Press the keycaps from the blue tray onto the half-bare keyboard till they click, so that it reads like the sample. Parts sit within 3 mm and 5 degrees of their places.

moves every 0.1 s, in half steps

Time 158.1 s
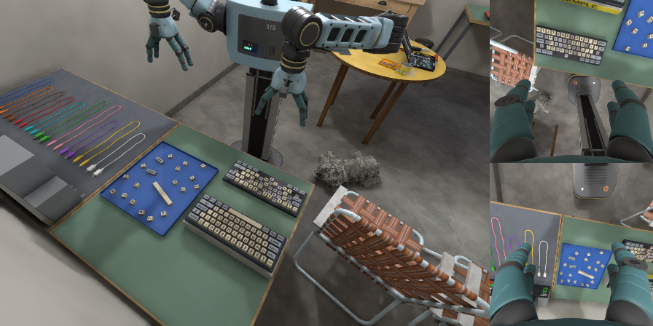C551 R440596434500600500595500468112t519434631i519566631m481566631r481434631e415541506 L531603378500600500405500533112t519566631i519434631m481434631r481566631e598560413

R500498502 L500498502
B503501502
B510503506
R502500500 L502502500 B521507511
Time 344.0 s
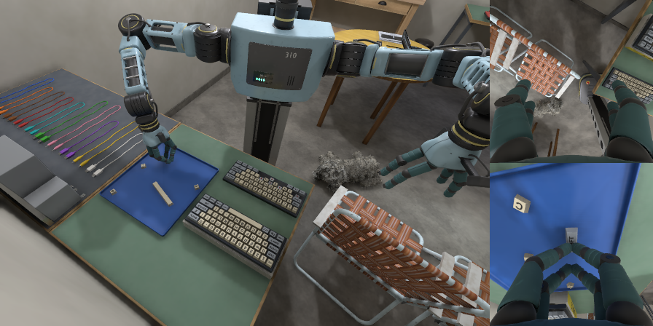C551 R436664382521597485560500580000t518494631i519507631m481506631r481495631e407587462 L602603320500600500401500513112t519566631i519434631m481434631r481566631e639566384

R640478463500496500500m500489495
R658480459500494500500i500487494m500488494r500512494
R669484457t500509495i500485492m500485492r500515492
R672484455499494498500t500511495i500483491m500483491r500517491e512500326
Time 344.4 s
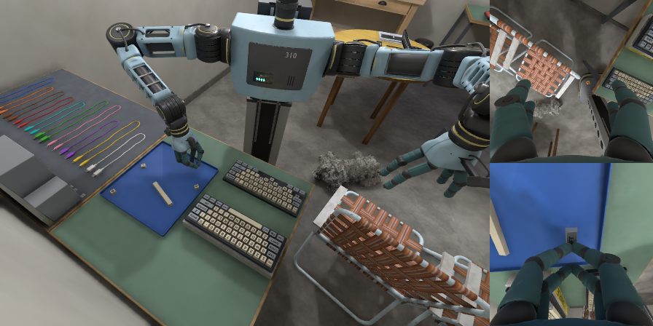C551 R464661374520597486558500581000t518494631i519507631m481506631r481495631e404588442 L602603319500600500401500513112t519566631i519434631m481434631r481566631e639566384

R673486457t500512494i500481489m500481489r500519489e537492313
R670486456499494498500t500514493i500478488m500479488r500521488
R670488456499494498500t500515492i500476486m500477486r500523486
R673490457499494498500
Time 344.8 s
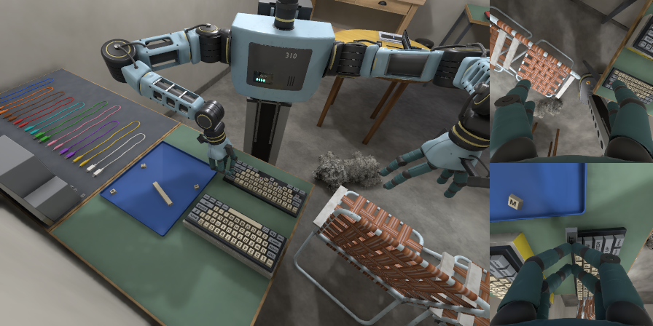C551 R494659366521597486555500583000t518494631i519507631m481505631r481495631e413587409 L602603319500600500401500513112t519566631i519434631m481434631r481566631e639566384

R675492456499494498500
R675492456e639508372
R672492455498496497500e649506394
R672494455498494497500e657508415
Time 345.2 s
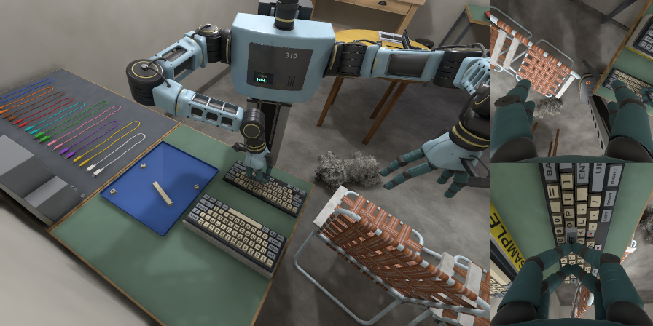C551 R525658358521597487553500585000t518494631i519507631m481505631r481495631e437588385 L602603319500600500401500513112t519566631i519434631m481434631r481566631e639566384

R672498455498494497500
R666500457499494498500
R640502463
R605506473
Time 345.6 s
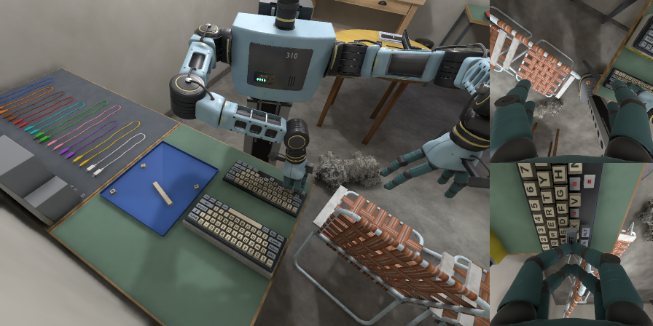C551 R553659350521597488550499587000t518494631i519507631m481505631r481495631e465591375 L602603319500600500401500513112t519566631i519434631m481434631r481566631e639566384

R563506484498498497500
R530506491
R510510496
R502514499t500511495i500483491m500484491r500517491
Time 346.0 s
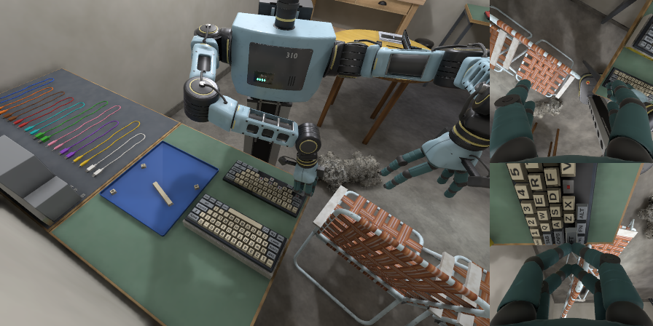C551 R559660349522597488549499587000t518494631i519507631m481505631r481495631e474593375 L602603319500600500401500513112t519566631i519434631m481434631r481566631e639566384

R498512501497500499500t500507497i500489495m500489495r500511495
R498508501
R498504501m500489495
hold
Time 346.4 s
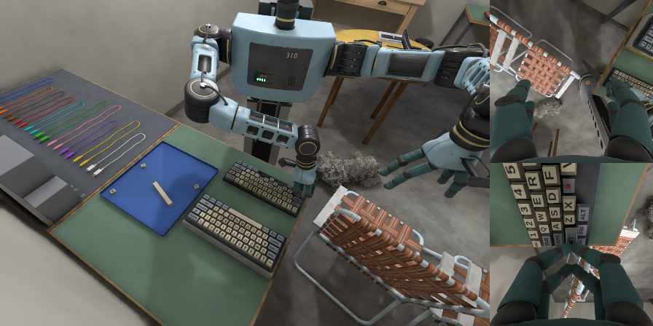C551 R559662348522597487549500587000t518494631i519507631m481506631r481495631e474594375 L602603319500600500401500513112t519566631i519434631m481434631r481566631e639566384

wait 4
R497498502
R495498503
hold
hold
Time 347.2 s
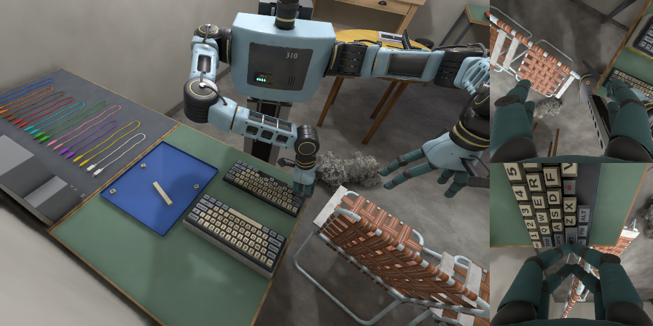C551 R558662348522597487549500587000t518494631i519507631m481506631r481495631e473594375 L602603319500600500401500513112t519566631i519434631m481434631r481566631e639566384

hold
R500506500
R501512497
R501514497
R499514498
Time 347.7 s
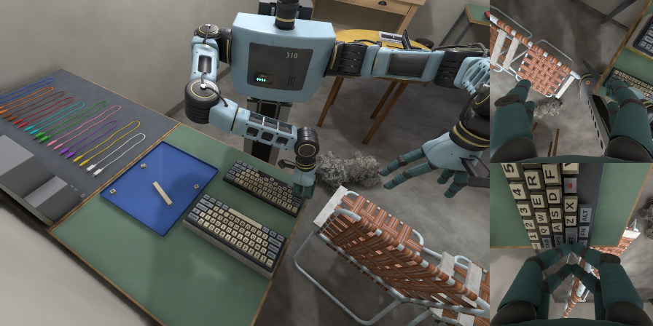C551 R559664348522597487549500587000t518494631i519507631m481506631r481495631e474595375 L602603319500600500401500513112t519566631i519434631m481434631r481566631e639566384

R498516501
R498518501
R499518503
R498520501t500509496i500487493m500486493r500514493
